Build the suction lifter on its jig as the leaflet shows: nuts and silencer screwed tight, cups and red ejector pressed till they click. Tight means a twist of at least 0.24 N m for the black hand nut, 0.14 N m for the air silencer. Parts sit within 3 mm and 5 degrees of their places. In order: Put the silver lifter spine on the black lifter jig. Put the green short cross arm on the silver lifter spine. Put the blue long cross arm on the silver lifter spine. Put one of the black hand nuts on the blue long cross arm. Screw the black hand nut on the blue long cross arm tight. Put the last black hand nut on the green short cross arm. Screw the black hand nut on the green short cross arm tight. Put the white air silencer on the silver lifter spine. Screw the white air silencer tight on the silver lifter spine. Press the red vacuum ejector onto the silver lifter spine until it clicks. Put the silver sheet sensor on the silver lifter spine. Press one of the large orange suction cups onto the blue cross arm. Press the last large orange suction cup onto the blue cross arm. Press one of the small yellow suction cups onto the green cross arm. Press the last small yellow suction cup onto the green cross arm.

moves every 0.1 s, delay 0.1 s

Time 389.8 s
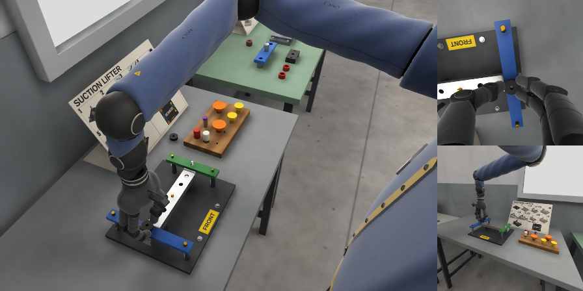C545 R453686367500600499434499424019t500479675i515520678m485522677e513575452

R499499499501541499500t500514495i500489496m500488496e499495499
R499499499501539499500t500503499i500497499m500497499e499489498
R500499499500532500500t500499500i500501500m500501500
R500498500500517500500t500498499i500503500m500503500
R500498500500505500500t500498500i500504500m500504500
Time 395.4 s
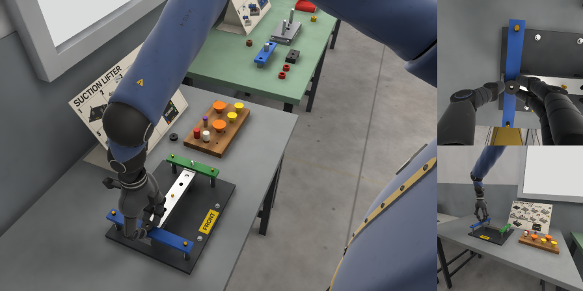C545 R452686366499600500548500588019t500479676i515520678m485521677e511537433

R500499499501549499500
R500499499501549500500
R500498500500550500500e500521512
R500498500500549500500
R500499499500546500500e500511505
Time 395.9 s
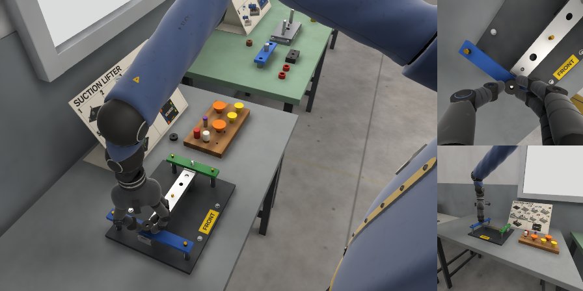C545 R451686366500600501599499511019t500479676i515520678m485521678e511548440

R500498499500544500500
R500498499501543500500e500514507
R501499499501545499500
R501499499500547500500e501519509
R501498499500548500500
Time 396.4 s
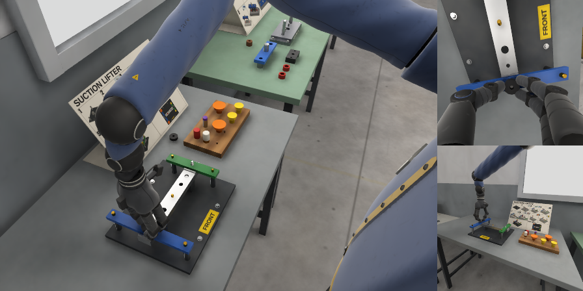C545 R451686367501600501572500431019t500479676i515521678m485521678e511556444

R501498499500548500500
R501499499500548500500e501519507
R501499499501547499500
R501498499500548499500
R501499498500547500500e502516506
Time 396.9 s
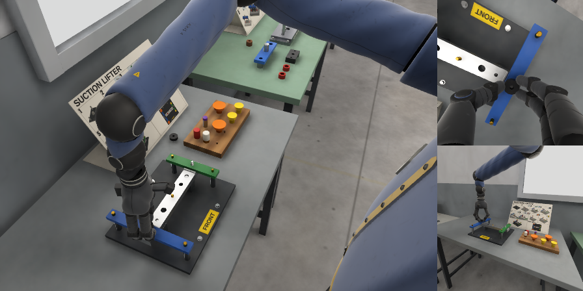C545 R452686367501600499488500401019t500479676i515521678m485521678e512566449

R501499498501548500500
R500498498501548500500
R500498498500548500500
R500499498500546500500t500514495i500489496m500489496e501505502
R500499498500541500500t500503499i500498499m500498499e499498498
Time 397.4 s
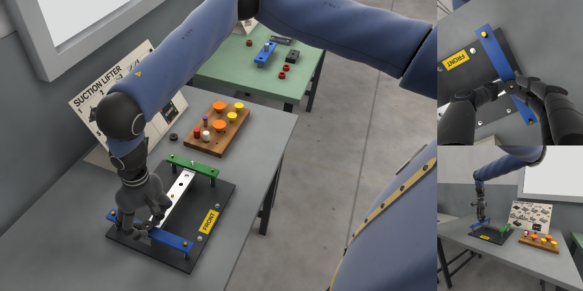C545 R453686367500600499414499449020t500479676i515521678m485521678e513575453

R500498498501531500500t500499500i500501500m500501500
R500498499500516500500t500498500i500502500m500503500
Rt500497500i500503500m500503500
R500497499t500495500i500506500m500506500
R500497499500492500500t500494500i500507500
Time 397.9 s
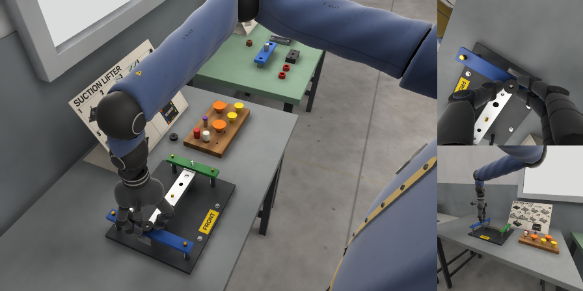C545 R453686366499600499400499493026t500475676i515524678m485524678e513576453

R500498499500473500500t500496500i500504500
R500499499501458500500
R500499499501453500500e498486495
R500499499500452500500
R500499500500452500500e499484495
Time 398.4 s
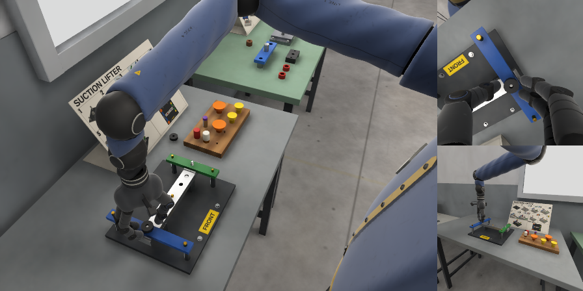C545 R452686367500600499418500442037t500470677i515529678m485529678e512571451

R500499500500452500500
R499498499500453500500
R499499498500453500500e498485493
R499499499500452500500
R499499498500452500500e498483491
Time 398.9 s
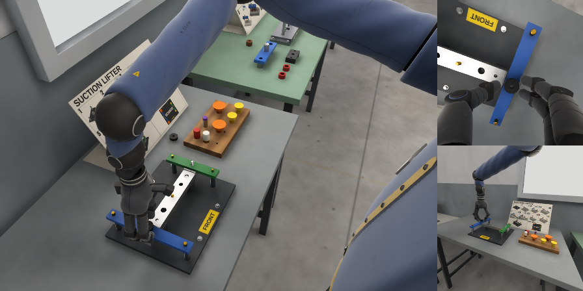C545 R452686367501600500497500400037t500470677i515529678m485529678e512561448

R499499498499453500500
R499498498499453500500e499482491
R499498498500453501500
R500499498500452501500
R500499498500451500500e499481488
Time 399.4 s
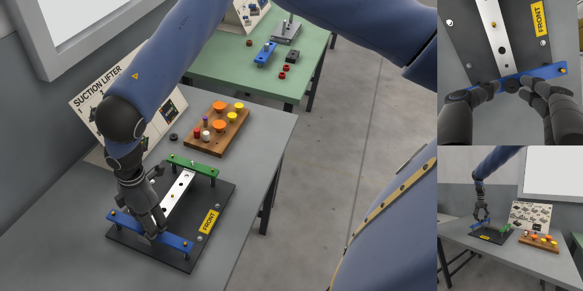C545 R451686367501600500578499437037t500470677i515529678m485529678e511551442

R500499498500450500500
R500499497500450500500
R501499497499451501500e500481487
R501498498499451501500
R501498498500450500500
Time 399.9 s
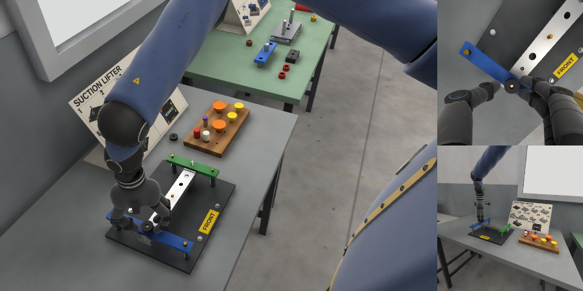C545 R451686366500600501596500527037t500470677i515529678m485529678e510539434

R502499498500450500500
R501499498499451500500e500482484
R501499499499450500500
R502498499500450501500
R502498499500451501500
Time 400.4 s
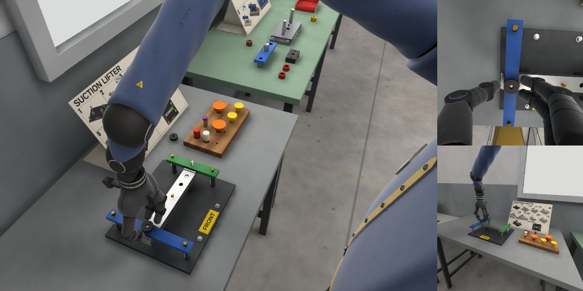C545 R452686366500600501532500595037t500470677i515529678m485529678e511528425

R502499499500451500500t500501500i500499500m500499500e500484481
R502500500499450500500t500506499i500495499m500496499
R501500499499450500500t500502500i500498500m500499500
R501500500500451500500t500507498i500494499m500495499e500487478
R501500500500452501500t500501501i500498501m500499501
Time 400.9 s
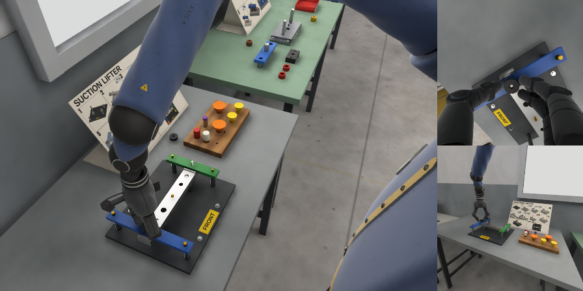C545 R452686366499600500441500581031t500473676i515526678m485527677e511519415

R501500499500467500500t500503501i500496501m500496501
R501499500500488500500t500503501i500496500m500497501e499503504
Rt500505500i500494500m500495500
Rt500501500i500499500m500494500
Rt500504499i500497499m500497499
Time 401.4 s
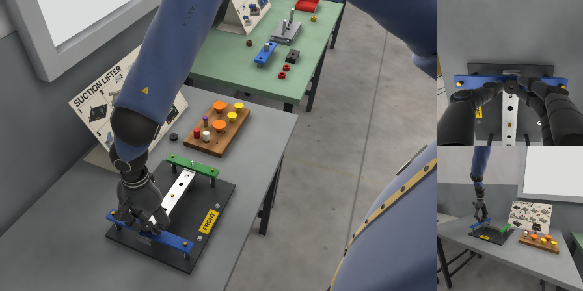C545 R452686366499600499410499543024t500477677i515522679m485523678e512516410

Rt500513495i500490496m500491497
R501499499500501500500t500523490i500483493m500485493
R500499499500508500500t500521491m500485494e499513518
R500499499500518500500t500517493i500486495m500487495e498521529
R500498499500531500500t500518493i500485495m500486495
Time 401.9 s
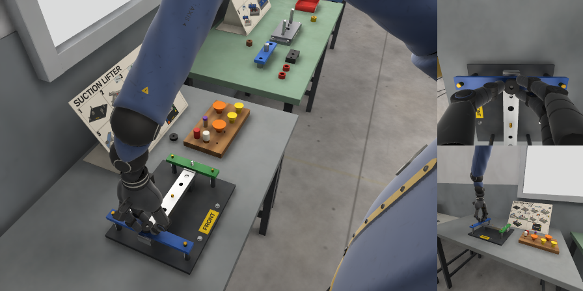C545 R453687366499600500412499548020t500479676i515521678m485521678e511518413

R500498499500543500500
R500499498500548500500t500519492
R499499498501550500500t500522491i500483494m500484494
R499498499501550499500t500524489i500481493m500482493
R499499499500550499500e499521517
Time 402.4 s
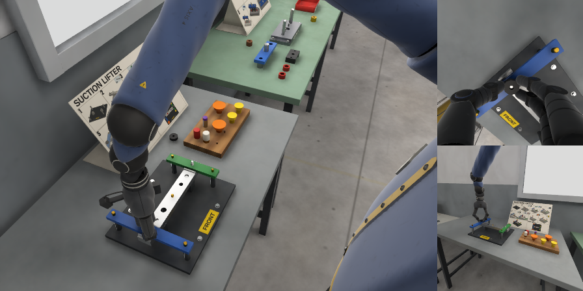C545 R452687366499600500473499596020t500479676i515521678m485521678e511528425

R499499499500550500500
R500498499501549500500
R499499499501550500500
R499498499500550500500e499521514
R500498499500549500500
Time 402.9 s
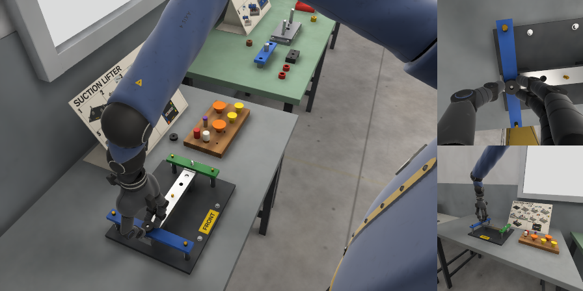C545 R452687366500600501556500583019t500479676i515521678m485521678e510540435

R500499499500550500500
R500498499500550500500e500521511
R500498500501549500500
R500499499501546499500e499512505
R500499499500543499500e500509505
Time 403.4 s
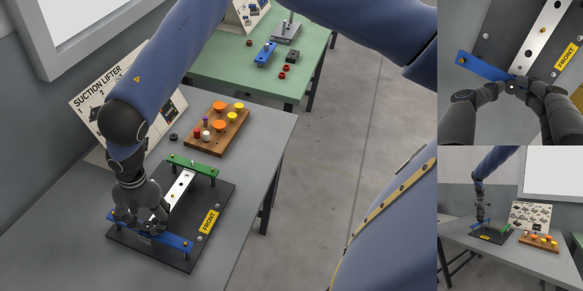C545 R451687367500600501600500493019t500479676i515521678m485521678e511550442

R500498499500542500500
R501498500501544500500
R501499499501547500500e501519509
R501498499500548500500
R501498499500547500500
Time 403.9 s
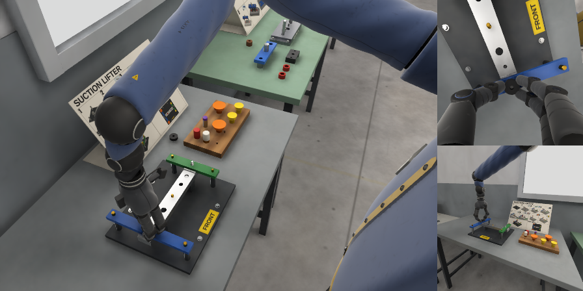C545 R452687367501600500560500420019t500479676i515521678m485521678e511558446

R501498499500547500500e501518507
R501499499501548500500
R500499498501548499500
R500498498500548499500e502515506
R500498498500548500500
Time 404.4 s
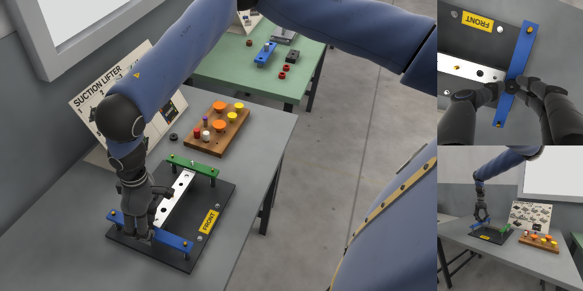C545 R452687367501600499472500404019t500479676i515521678m485521678e512568450

R500499498501547500500
R500498498501547500500
R500498498500546500500t500516494i500487496m500488496e501506502
R500499498500542500500t500504499i500497499m500497499e500498500
R500498499501533500500t500499500i500501500m500501500
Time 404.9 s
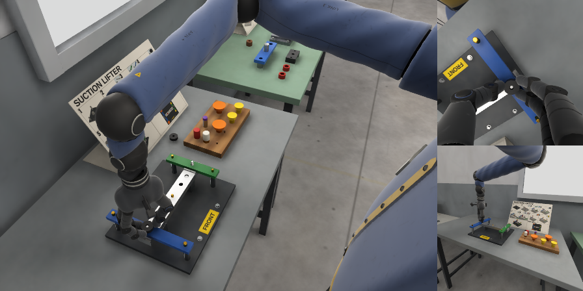C545 R453687366500600499407500463020t500479676i515521678m485521678e513575453

R500498499500518500500t500498500i500503500m500503500
R500497499500505500500t500497500i500503500m500503500
R500496499t500496500i500505500m500505500
R500497498500493500500t500494499i500506499m500505500
R500498499500475500500t500496500i500504500
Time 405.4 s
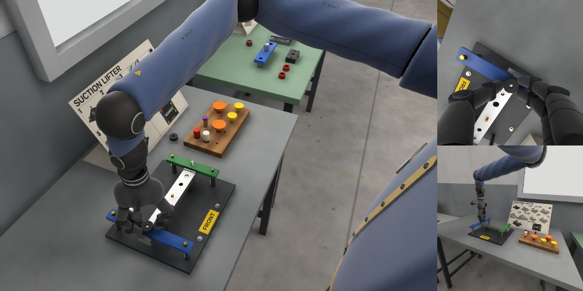C545 R452686367500600499400500494028t500474677i515525678m485525678e513575453

R500499500500459500500
R500499499500453500500t500499500m500501500e499486496
R500499499500452501500
R500498499500452501500
R500499500500452500500e498483493
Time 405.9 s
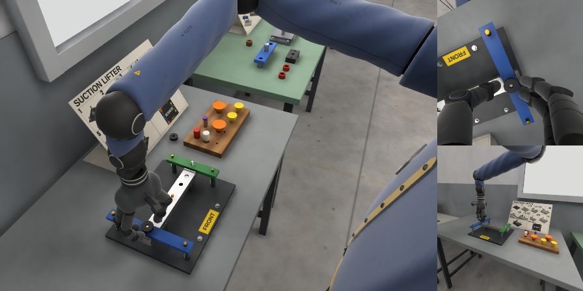C545 R452686367500600499429499429037t500470676i515529678m485529678e513569451

R499499500500453500500
R498499499500453500500
R499499498500452500500e498484492
R499499498500452500500
R499498498500452500500
